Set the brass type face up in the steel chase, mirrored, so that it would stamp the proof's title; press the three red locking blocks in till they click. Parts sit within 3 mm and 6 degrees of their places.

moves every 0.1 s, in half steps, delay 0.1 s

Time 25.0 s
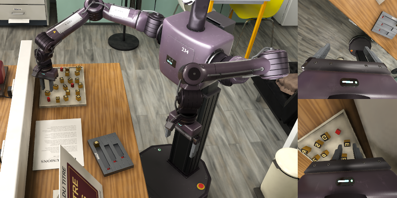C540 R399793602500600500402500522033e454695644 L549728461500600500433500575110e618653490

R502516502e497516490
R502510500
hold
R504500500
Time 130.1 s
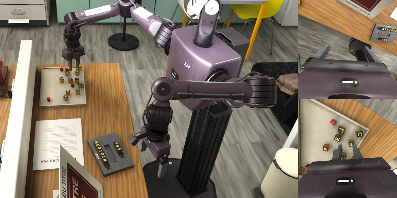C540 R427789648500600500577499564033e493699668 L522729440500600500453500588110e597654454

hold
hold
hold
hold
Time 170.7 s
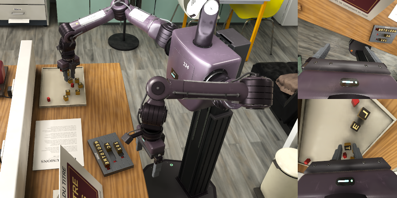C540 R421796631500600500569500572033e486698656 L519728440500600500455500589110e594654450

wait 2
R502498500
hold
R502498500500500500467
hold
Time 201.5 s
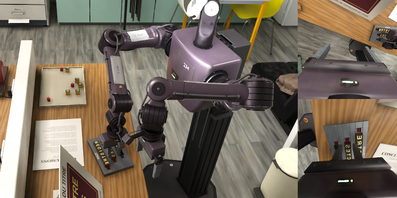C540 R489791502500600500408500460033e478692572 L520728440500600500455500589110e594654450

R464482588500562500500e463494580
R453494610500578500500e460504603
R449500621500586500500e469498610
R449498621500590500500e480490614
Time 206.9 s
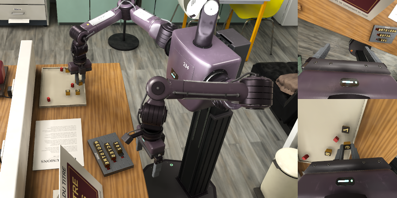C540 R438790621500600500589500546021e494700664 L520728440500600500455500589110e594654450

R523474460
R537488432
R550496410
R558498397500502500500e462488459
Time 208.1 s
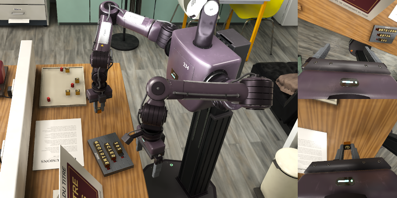C540 R471787557500600501589500546021e471691626 L520728440500600500455500589110e594654450

R561498390e484492379
R561500392498502498500e493506386
R561498390e505502382
R561498390e520486374
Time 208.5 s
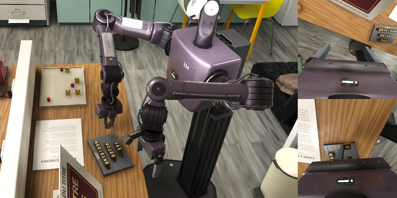C540 R484787533500600500589500545021e470690599 L520728440500600500455500589110e594654450

R557498395e529492381
R554498401e533502396
R547502420e532514414
R532504445e526514440
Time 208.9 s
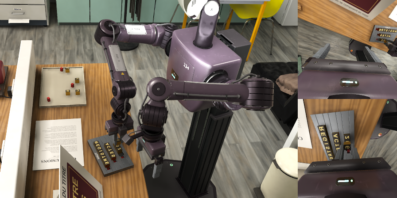C540 R496787511500600500589500545021e476690576 L520728440500600500455500589110e594654450

R518506469
R506508489
R500506500
R501504504
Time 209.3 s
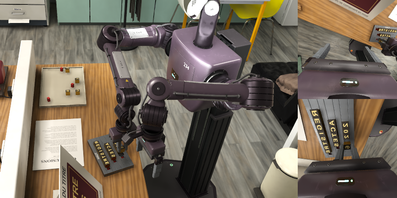C540 R498789506500600500589500545021e478691572 L520728440500600500455500589110e594654450

hold
hold
R500498502
hold
hold
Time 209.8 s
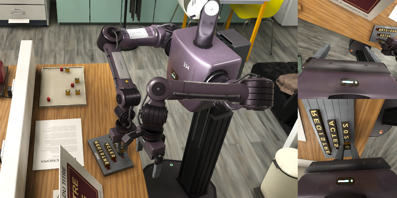C540 R498790506500600500589500545021e478692572 L520728440500600500455500589110e594654450

hold
hold
R501498506
hold
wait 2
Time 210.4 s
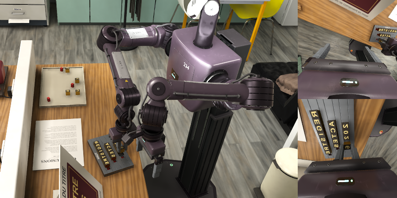C540 R498790507500600500589500545021e478691572 L520728440500600500455500589110e594654450

R500504502
R500510502
R501514504
R501512504
R499512506
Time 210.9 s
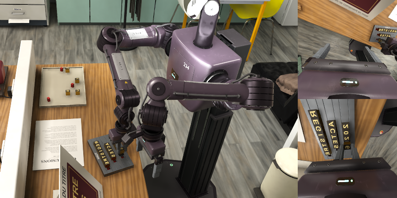C540 R498792507500600500589500545021e478693572 L520728440500600500455500589110e594654450

R499512506
R501512504
R501512504
R501512504
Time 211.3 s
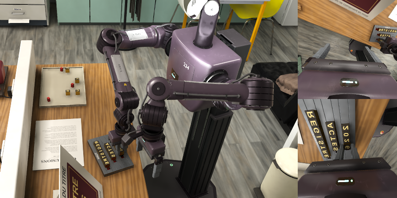C540 R498795507500600500589500545021e478695572 L520728440500600500455500589110e594654450

R501510504
hold
hold
R500500502500500500510
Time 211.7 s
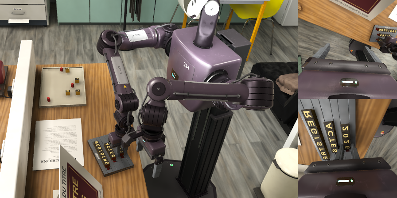C540 R498797507500600500589500545021e478696571 L520728440500600500455500589110e594654450

R500500502500500500506
hold
hold
hold
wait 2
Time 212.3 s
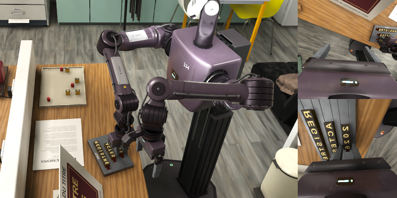C540 R498797507500600500589500545027e478696571 L520728440500600500455500589110e594654450

R503490504
R501482504
R499472506
R496466513
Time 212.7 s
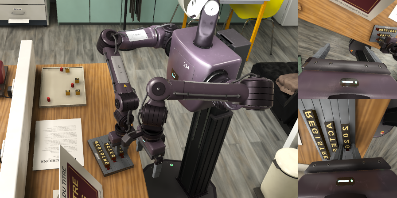C540 R498795507500600500589500545027e478694572 L520728440500600500455500589110e594654450

R483466533500496500500
R468472555500490500500e481472551
R451484582500484500500e475474576
R440492602500482500500e473480595
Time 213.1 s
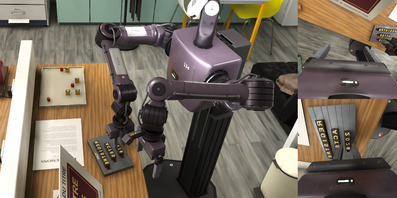C540 R493788516500600500587500550027e473688584 L520728440500600500455500589110e594654450

R434498613500480500500e477486608
R430500617500480500500e486490613
R432500617502480500500e496490610
R432498615502480500500e505490606
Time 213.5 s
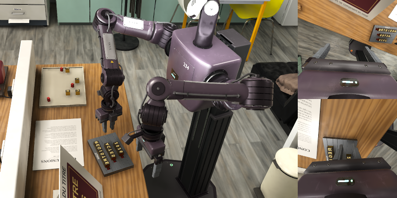C540 R477788540500600499578500562027e470685610 L520728440500600500455500589110e594654450

R432498615500480500500e515494605
R432500615500478500500e521502604
R432500615500478500500e525520601
R430500617500480502500
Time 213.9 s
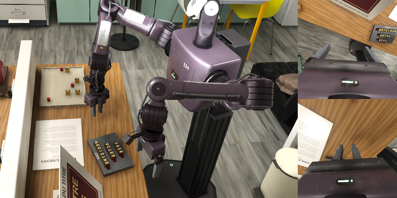C540 R464788562500600499569500572027e473685628 L520728440500600500455500589110e594654450

R430500617502480502500
R432498615502480500500
R432498613500478500500e533524560
R432498613500478502500
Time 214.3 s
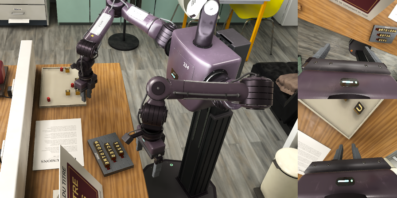C540 R446788591501600500555500583027e483691651 L520728440500600500455500589110e594654450

R434500613502480502500
R438500604502482502500
R450504584500484502500
R464506560500488502500
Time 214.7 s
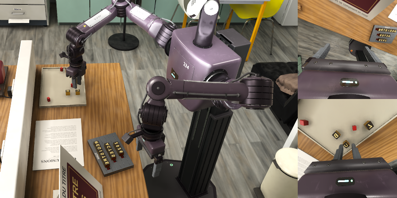C540 R432788615500600500543500590027e487694658 L519728440500600500455500589110e594654450

R481506533
R494506513502498500500
R500506502
R502504500
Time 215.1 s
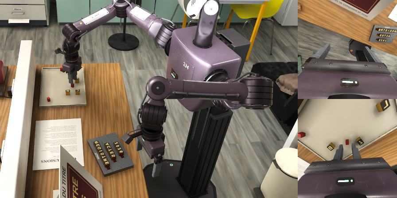C540 R428790621501600500539500592027e487694657 L519728440500600500455500589110e594654450

hold
hold
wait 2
R502498498
R503498495
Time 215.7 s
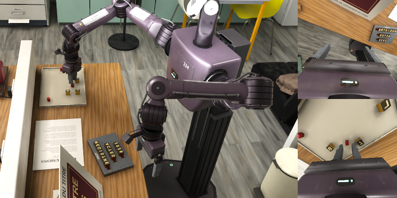C540 R428791621500600500539500592027e487694657 L520728440500600500455500589110e594654450

hold
hold
hold
R504500499498500500496
R504504499
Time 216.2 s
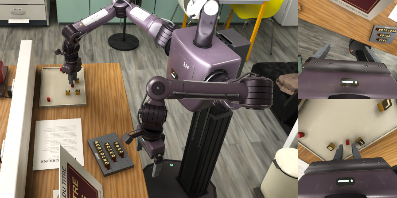C540 R428791621500600500539500592027e487694657 L519728440500600500455500589110e594654450

R502508500
R502510500500502502500
R502514500e493512493
R504516501e493514493
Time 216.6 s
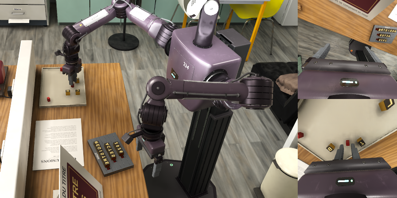C540 R428793621500600500540500592023e487696657 L519728440500600500455500589110e594654450

R504516501e493514493
R502510500500500500500e493512493
R502506500e493504491
Re495502495
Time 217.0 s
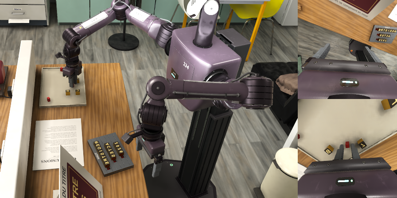C540 R428797621500600500540500592023e486698657 L519728440500600500455500589110e594654450

hold
hold
R504498499500500500477
hold
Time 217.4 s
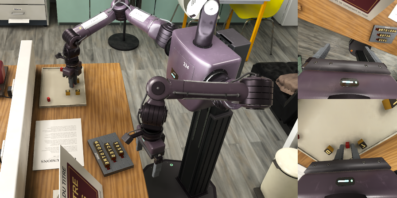C540 R428797621500600500540500592023e486698657 L520728440500600500455500589110e594654450

R502498500
hold
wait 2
R502496500
R502488500
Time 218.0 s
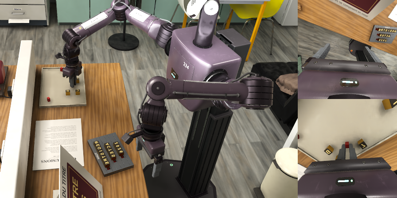C540 R428797621500600500540500592011e486698657 L519728440500600500455500589110e594654450

R502480500
R504470499
R504462497
R508462489500502500500
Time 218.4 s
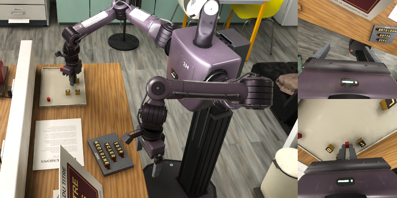C540 R428793621500600500540500592011e487697658 L519728440500600500455500589110e594654450

R514470472500504500500
R526482442500508500500
R538492416502512500500
R548496396502516500500e470484460
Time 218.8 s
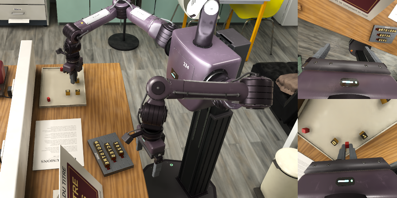C540 R431787614500600499543500590011e487696657 L520728440500600500455500589110e594654450

R552498383500518500500
R553498381498518500500
R555498381498518500500
R553498381500518500500
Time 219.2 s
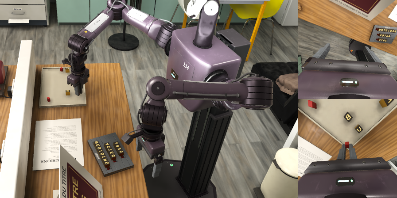C540 R443787586500600500555500583011e478694644 L520728440500600500455500589110e594654450

R553498381500518498500e461494411
R553498381498518498500e466490406
R553498381498518500500e473484399
R554500383500518500500e480486388
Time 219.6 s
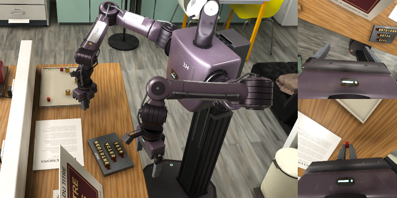C540 R453787563500600500565500576011e472693630 L519728440500600500455500589110e594654450

R554498383500518500500
R553498381498518500500e497494385
R552500383498518500500e509490379
R550496384500518500500
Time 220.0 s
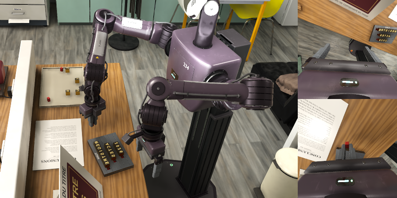C540 R465787536500600500575500566011e469690605 L520728440500600500455500589110e594654450

R554498383500516500500
R554498385498516500500
R552500387498518500500e548506388
R549500392498518500500e563496388
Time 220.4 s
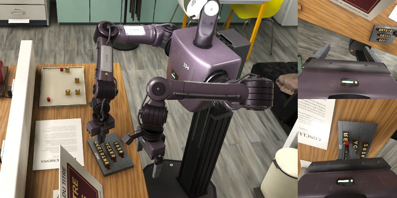C540 R476787510501600501583499556011e474692579 L520728440500600500455500589110e594654450

R542500401498514502500
R534502426498510502500
R522506454498508500500
R509508480
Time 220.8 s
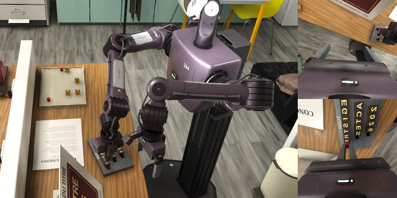C540 R486788487500600500589500546011e489694557 L520728440500600500455500589110e594654451

R504508497
R501506504
R501504504
hold
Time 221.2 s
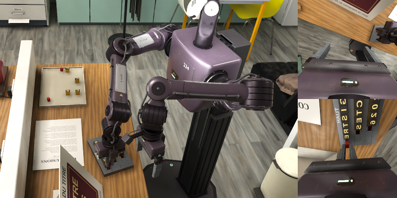C540 R487789485500600500590500545011e489696556 L520728440500600500455500589110e594654451

hold
hold
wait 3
R501498504
R501498506
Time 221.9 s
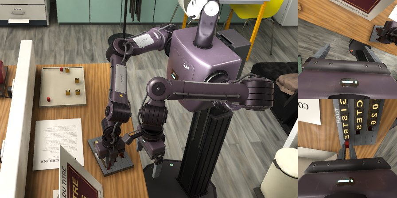C540 R487790485500600500589500545011e489696556 L520728440500600500455500589110e594654450

hold
hold
R501500504
hold
R501500504
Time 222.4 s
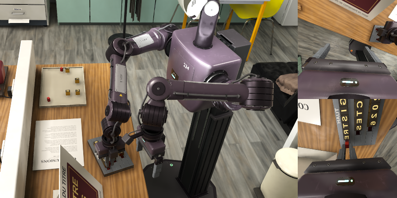C540 R486790485500600500589500545011e489696556 L520728440500600500455500589110e594654450

R501506504
R501512506
R501514506
R499514506
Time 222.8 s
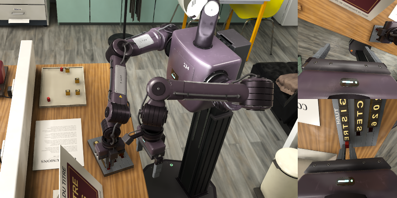C540 R486792486500600500589500545011e489697556 L520728440500600500455500589110e594654450

R499514504
R501514504
R503514504
R502514502
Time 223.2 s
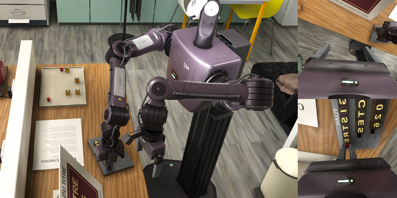C540 R486795486500600500589500545011e489699556 L520728440500600500455500589110e594654450

R502514502
R501514504
R501518504
R501520504
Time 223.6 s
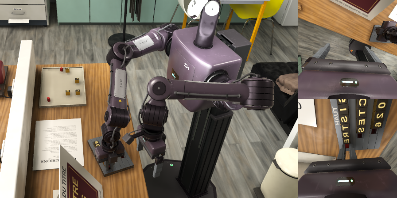C540 R486797486500600500590500545011e490700555 L520728440500600500455500589110e594654450

hold
R501516506
R501508506
R501502506
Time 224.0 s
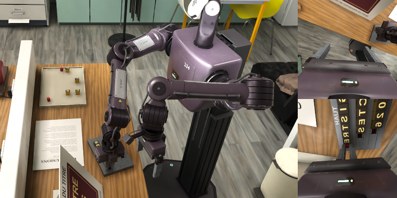C540 R486797486500600500590500545011e490700555 L520728440500600500455500589110e593654450

R501496506
R501492506
hold
hold
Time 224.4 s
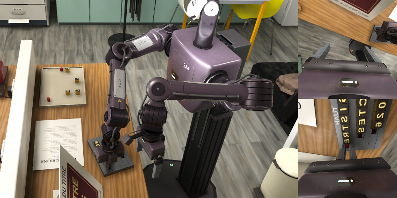C540 R486797486500600500589500545011e489700556 L520729440500600500455500589110e594654451

R501492506500500500512
hold
hold
R501492504
hold
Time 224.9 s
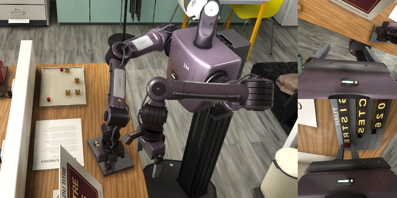C540 R486796486500600499589500545023e489700556 L520728440500600500455500589110e594654451

hold
R502496502
R503488504
R501480506
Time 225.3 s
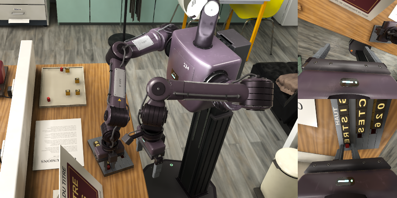C540 R486796486500600500589500545023e489699556 L520728440500600500455500589110e594654450

R497472508
R488470518
R473472538500498500500
R452478562500496500500e464474548
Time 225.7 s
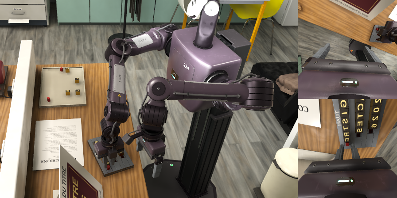C540 R484790488500600500589500545023e485695561 L520728440500600500455500589110e594654451

R435488584500496500500
R425496598500496500500
R420500605502494500500
R418498605500494500500
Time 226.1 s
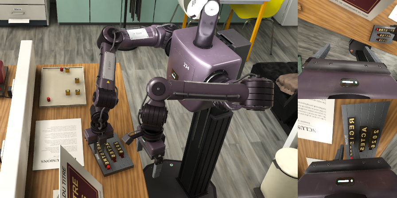C540 R472788504500600500588500547023e477691574 L520728440500600500455500589110e594654450

R418498605500494500500e474488583
R418500605500494500500e483486575
R418498605500494500500e488488570
R418498605500494500500
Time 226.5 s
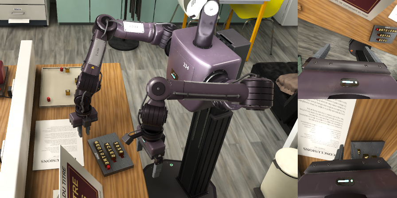C540 R451788529500600500585500552023e470688598 L520728440500600500455500589110e594654450

R418498605500494500500
R418500605500494500500
R418498605500494500500e497514549
R418498605
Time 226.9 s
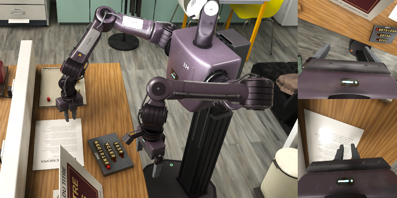C540 R432788552500600500583500556023e469688612 L520728440500600500455500589110e594654450

R418500605500496502500e498520531
R420500603502494502500e499522518
R424500600502494500500
R432500589500494500500
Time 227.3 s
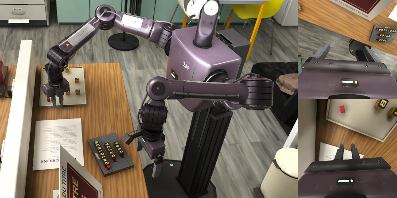C540 R414788575500600500580500559023e469692618 L520728440500600500455500589110e594654450

R447504568e495528491
R466508545500498502500e495524482
R485510522e497516480
R495506507e498514484
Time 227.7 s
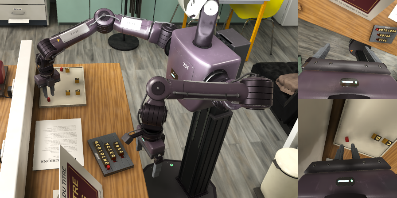C540 R404789588501600500579500561023e469695617 L519728440500600500455500589110e594654450

R502504502
R504502501
hold
hold
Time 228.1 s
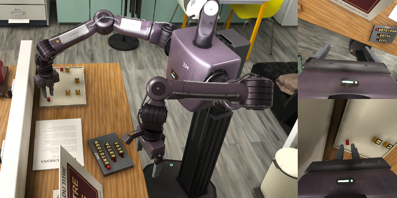C540 R403791589500600500579500561023e469697617 L520728440500600500455500589110e594654450

hold
hold
R504498499
R506498497
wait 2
